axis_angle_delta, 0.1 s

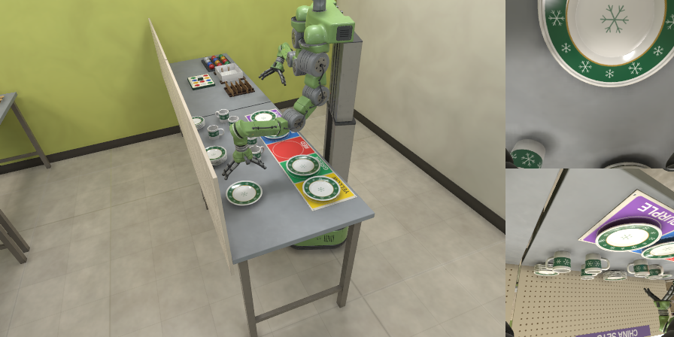R 262 -537 974, 41 53 -74, -79 62 0, 126, tips 18 -101 127, 18 102 128, -18 102 128, -18 -102 129. L 431 415 912, 0 -1 -100, 94 35 -1, 126, tips 19 100 127, 18 -102 129, -18 -103 129, -18 102 129. Base. Camera 303 1685 1919, 5 -79 -61, -100 -1 -7

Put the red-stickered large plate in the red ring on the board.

right position: 0.0 0.0 0.0; rotation: -0.91 -0.41 0.00 0.1; thumb: 0.0 0.0 0.0; index: 0.0 0.0 0.0; middle: 0.0 0.0 0.0; ring: 0.0 0.0 0.0
left position: 0.6 4.9 -1.2; rotation: 0.97 -0.23 0.00 0.5; thumb: 0.0 0.0 0.0; index: 0.0 0.0 0.0; middle: 0.0 0.0 0.0; ring: 0.0 0.0 0.0
base: 0.0 0.0 0.0
